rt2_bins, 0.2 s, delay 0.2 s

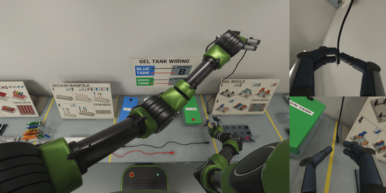R 478 -494 916, 89 -15 -42, 11 -84 53, 26, tips 0 -22 145, 12 21 147, -12 21 147. L 621 -475 1461, 28 -93 -24, 86 35 -37, 4, tips 0 11 128, 12 -9 130, -12 -10 131. Base. Head 0 57. Camera 104 -4 1828, 54 0 -84, 0 -100 0

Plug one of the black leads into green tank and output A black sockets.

0 128 128 128 128 128 128 202 128 128 128 128 128 128 128 128 128 129 127 128 128 128 128 255 128 128 128 128 128 128 128 128 128 128 128 128 128 128
